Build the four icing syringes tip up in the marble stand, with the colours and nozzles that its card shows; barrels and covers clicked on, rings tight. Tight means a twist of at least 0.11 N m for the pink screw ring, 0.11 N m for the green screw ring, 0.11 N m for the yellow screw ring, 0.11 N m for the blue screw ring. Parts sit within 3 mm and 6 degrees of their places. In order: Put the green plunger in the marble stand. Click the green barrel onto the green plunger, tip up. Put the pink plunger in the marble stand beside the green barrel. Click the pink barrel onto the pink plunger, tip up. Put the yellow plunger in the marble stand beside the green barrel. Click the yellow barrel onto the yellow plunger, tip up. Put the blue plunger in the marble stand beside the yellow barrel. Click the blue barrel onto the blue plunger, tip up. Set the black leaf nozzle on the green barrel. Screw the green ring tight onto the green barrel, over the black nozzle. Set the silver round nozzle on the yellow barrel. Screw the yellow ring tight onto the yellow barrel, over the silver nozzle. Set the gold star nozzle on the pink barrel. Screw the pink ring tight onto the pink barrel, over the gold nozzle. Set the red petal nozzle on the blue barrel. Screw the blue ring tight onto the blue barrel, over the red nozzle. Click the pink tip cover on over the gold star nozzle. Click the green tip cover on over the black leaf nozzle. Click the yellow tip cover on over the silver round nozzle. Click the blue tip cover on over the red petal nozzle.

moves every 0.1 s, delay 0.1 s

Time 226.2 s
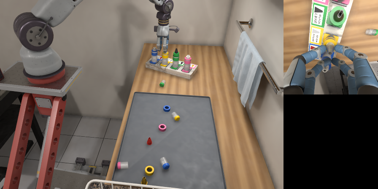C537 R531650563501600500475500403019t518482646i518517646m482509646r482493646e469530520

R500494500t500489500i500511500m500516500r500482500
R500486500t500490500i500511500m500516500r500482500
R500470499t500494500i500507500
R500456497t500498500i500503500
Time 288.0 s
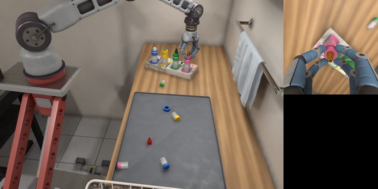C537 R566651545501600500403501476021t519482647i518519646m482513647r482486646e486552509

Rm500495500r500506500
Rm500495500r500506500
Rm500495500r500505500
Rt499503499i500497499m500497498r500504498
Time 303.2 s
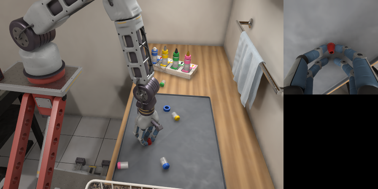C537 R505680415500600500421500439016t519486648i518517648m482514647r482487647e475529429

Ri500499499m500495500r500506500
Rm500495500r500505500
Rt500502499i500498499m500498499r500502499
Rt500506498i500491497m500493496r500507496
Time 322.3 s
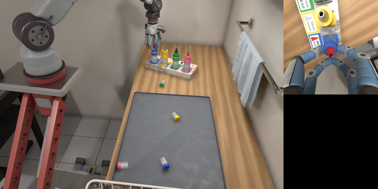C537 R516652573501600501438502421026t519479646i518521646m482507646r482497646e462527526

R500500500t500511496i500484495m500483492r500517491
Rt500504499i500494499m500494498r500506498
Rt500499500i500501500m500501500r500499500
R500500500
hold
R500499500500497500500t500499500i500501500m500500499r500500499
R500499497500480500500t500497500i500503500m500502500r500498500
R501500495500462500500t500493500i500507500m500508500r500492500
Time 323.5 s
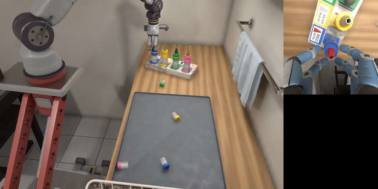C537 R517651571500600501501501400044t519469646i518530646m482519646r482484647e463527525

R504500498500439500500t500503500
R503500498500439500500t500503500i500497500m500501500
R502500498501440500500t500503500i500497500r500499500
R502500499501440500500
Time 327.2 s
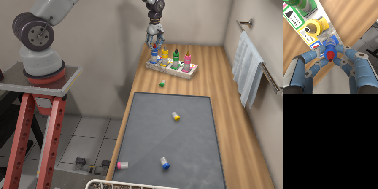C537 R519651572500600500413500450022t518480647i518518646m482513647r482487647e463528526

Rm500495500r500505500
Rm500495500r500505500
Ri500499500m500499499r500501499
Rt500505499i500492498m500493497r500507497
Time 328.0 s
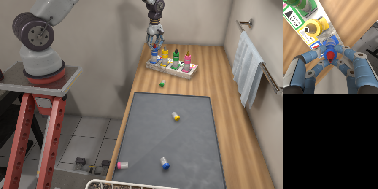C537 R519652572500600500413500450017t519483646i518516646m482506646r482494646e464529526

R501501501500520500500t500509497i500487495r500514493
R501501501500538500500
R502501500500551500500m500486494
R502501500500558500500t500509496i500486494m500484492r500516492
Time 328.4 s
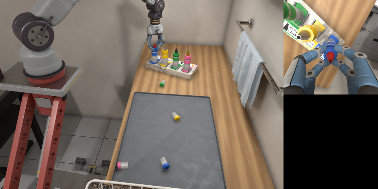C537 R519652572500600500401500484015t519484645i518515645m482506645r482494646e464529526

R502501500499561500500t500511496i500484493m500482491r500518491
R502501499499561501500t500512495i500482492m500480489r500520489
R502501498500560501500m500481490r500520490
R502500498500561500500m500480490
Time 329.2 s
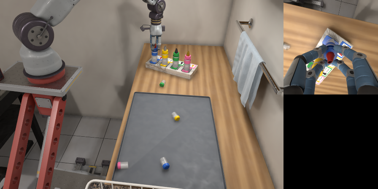C537 R520652571500600500501500600013t519485646i518514646m482505646r482495646e464529525

R499501497500561501500
R499501498500560500500
R498501498500560500500
R498501498500561501500
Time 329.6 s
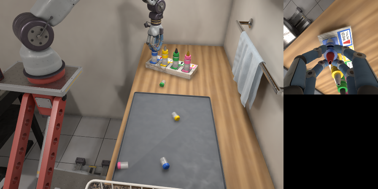C537 R520652570500600500577500564013t519485646i518514646m482505646r482495646e464529525

R497501499500561501500
R497501499499561501500
R497501500499561501500
R497501501500561500500
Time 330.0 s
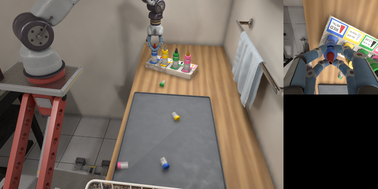C537 R519652570500600500598500481013t519485646i518514646m482505646r482495646e464528525

R497501501500561500500
R497501502500560500500
R498501502500560500500
R499501503500561500500
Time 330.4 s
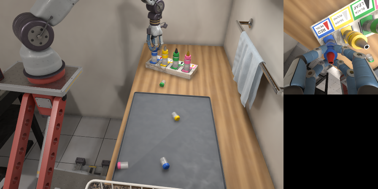C537 R518652570500600500549500413013t519485646i518514646m482505646r482495646e464528525

R499501503500561501500
R499501503500560501500
R500501502500554500500
R501501502500546500500t500512495i501482491m500480489r500520489
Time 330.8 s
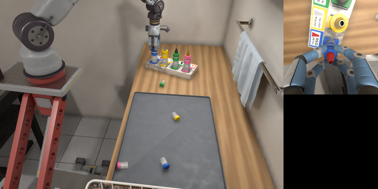C537 R518652571500600500466500406013t519485646i518514646m482505646r482495646e464528525

R501501501500528500500
hold
R500500501
Ri501482492
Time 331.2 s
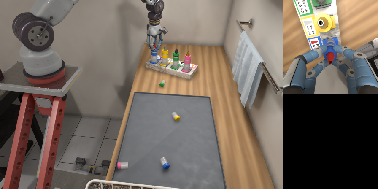C537 R518652572500600500437500422012t519485646i518513645m482505646r482495646e464529526

Rt499509496i501486494m500485492r500516492
R500500500500500500500t500503499i500495499m500495498r500505498
Rt500499500i500500501m500501500r500499500
R500499500i500500499
Ri500500499r500499500
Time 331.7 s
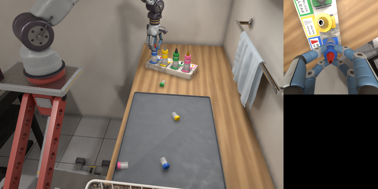C537 R518652572500600500437500422016t519483646i518516646m482507646r482493646e464529526

R500499500t500499500i500500499m500501500
R500498500500497500500t500497500i500502500m500503500r500497500
R500498500500483500500t500493500i500507500m500510500r500491500
R500499499500465500500t499492500i500508500m500515500r500485500
R499500499500453500500t499495500i500507500m500515500r500487500
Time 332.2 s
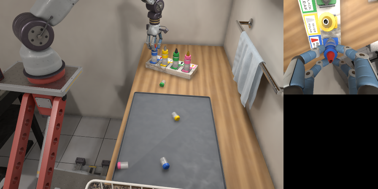C537 R518652572500600500450500413026t519478646i518520646m482512646r482488646e463528526

R499500498500447500500t500499500i500502500m500507500r500493500
R499500498501445500500t500502500i500499500
R500500497501444500500t500503501i500497501
R501500497500444499500
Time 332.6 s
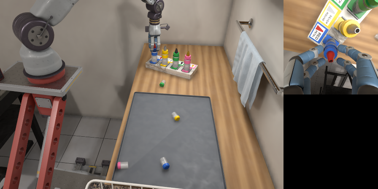C537 R518652571500600501524501403031t519476646i518524646m482522646r482478646e463528525

R501500498500445499500t500502500
R501500499500450500500
R501500499500459500500
R501500499500475500500
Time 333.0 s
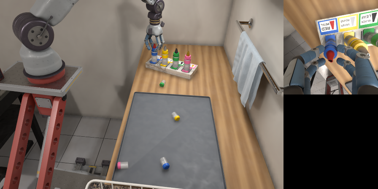C537 R518652570500600500583500445027t518479646i518522647m482522646r482478646e464528525

hold
hold
hold
R500500501t500503500i500496499m500498500r500503500
Rt500504500i500495499m500496500r500504500
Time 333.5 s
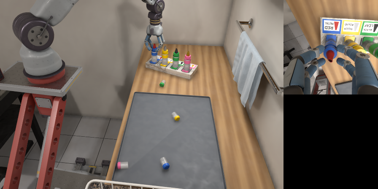C537 R519652570500600500591500458027t518479646i518522647m482522646r482478646e464528525

R500500501t500504500i500495500r500504500
Rt500499500i500496500m500496500r500504500
Rt500499500i500501500m500496500r500504500
R500501500r500504501
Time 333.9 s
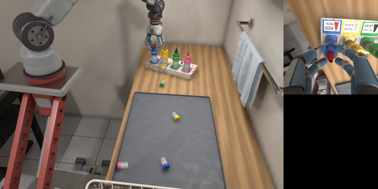C537 R519652570500600500590500457022t518480647i518518647m482518646r482483646e464528525

Rm500496501r500504501
Rm500496501r500505500
R500501500m500496500r500506499
Rm500494500r500506500
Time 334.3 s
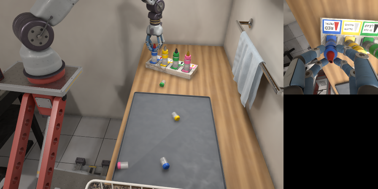C537 R519652570500600500590500457023t518480647i518519646m482513647r482488647e464528525

Rm500494500r500505500
Rm500495500r500505500
Rr500502499
Rt500505499i500493498m500493497r500507497
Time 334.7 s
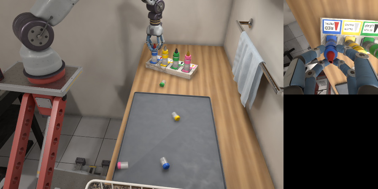C537 R519652570500600500590500457023t518480647i518519646m482508647r482493647e464528525

Rt500508498i500489497m500490495r500511495
Rt500501500i500501500m500499500r500501500
R500500500500502500500t500504498i500494498m500492496r500508496
R499501500499512500500t500510496i500486494m500484492r500516492
R499501501499524500500t500515494i500479491m500478488r500521488
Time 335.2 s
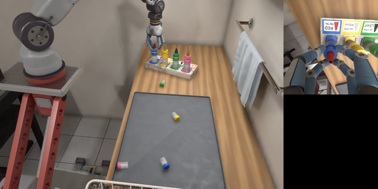C537 R519652570500600500589500455019t518482646i518517646m482506646r482494646e464528525

R499501501500533500500i500481492
R499501501500537500500
R499500501500538500500t500508497i500487496m500485493r500515493
R499501501500538500500
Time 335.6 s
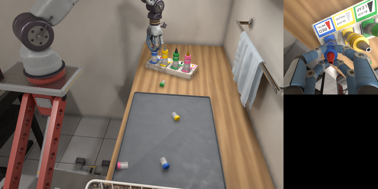C537 R518653571500600500559500419016t519484646i518516645m482506646r482495646e464528525

R499501501500539500500i500486495m500484492r500516492
R499501501500538500500t500511496i500486494m500481491r500517491
R499500501500534500500t499512495i500485494m500479489r500519490
R500500500500529500500t499513495i500485494r500520489
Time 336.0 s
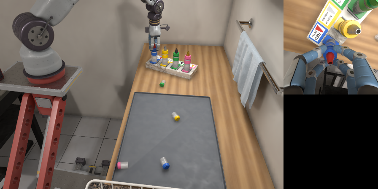C537 R518653571500600500509500400012t519484646i518513645m482506646r482496646e464528525

R500500500500518500500i500486494m500478488
hold
Rt500513494i500488495
hold
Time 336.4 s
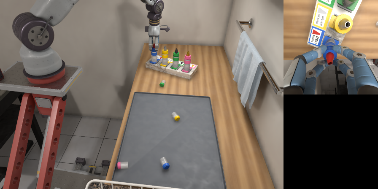C537 R518653571500600500488500401011t518484646i518512644m482506646r482496646e464528526

R500500500500500500500t500510496i500491496m500483492r500515492
R500500500500494500500t500503499i500497499m500494498r500505498
R500500500500487500500t500499500i500501500m500501500r500499500
R500500500500485500500
R500500500500487500500t499499500m500501500
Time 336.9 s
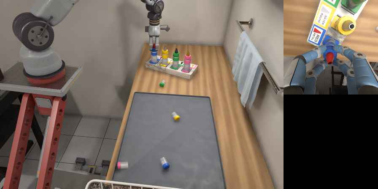C537 R518653571500600500501500400015t519483646i518514645m482508647r482495646e464528525

R500500500500492500500t499499500i500500499r500500499
Rt499497500i500502499m500502499r500498499
Rt499492500i500507500m500508499r500491499
Rt500490500i500510501m500512500r500485500
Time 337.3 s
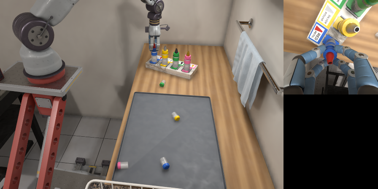C537 R518653571500600500510500401020t518480646i518516644m482509646r482493646e464528525

Ri500509502m500511500r500481500
Rt500499501i500504502r500489501
R500499500t500499501i500503501m500507500r500493501
R500492500500500499500t500500501i500501500r500498501
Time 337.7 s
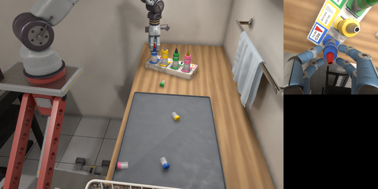C537 R518652571500600500510500401036t518473647i518525646m482521646r482476646e464528525

R499483499501500498500t500501500
R498466494502500497500t500502500
R497454487502501497500
R494455470
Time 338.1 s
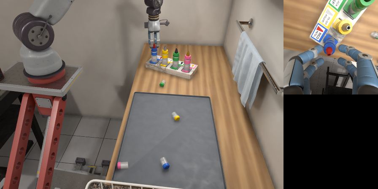C537 R518643569503600502510502401036t518474647i518526646m482525646r482474647e461523523

R491468454498500500500
R489488441496499503500
R488503438494498505500
R488513436494497506500
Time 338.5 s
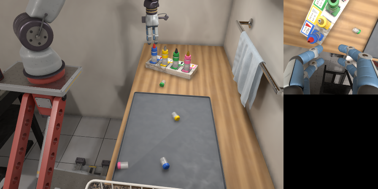C537 R514632549502600499510499401035t518474647i518526646m482525646r482474647e454508511

R488514437494497506500
R488516437494497507500
R488516437495497507500
R488515436496497507500
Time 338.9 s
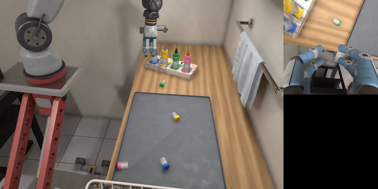C537 R508638523493599491515492401035t518474647i518526646m482525646r482474647e457506501

R487515436496497507500
R487515437497497507500
R488515437498498507500
R488515436498498507500
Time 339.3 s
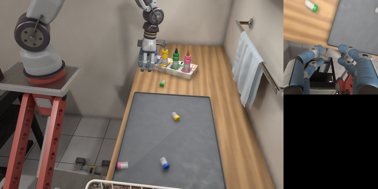C537 R503645496484598487520490403035t518474647i518526646m482525646r482474647e462506490

R488516436499499507500
R488516436500499506500
R488515436501500506500
R487515437501500505500
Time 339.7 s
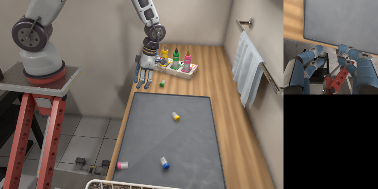C537 R498651469475596487522492403035t518474647i518526646m482525646r482474647e467509476

R487515436501501504500
R487515436502502504500
R488515436502502503500
R488515436502502502500
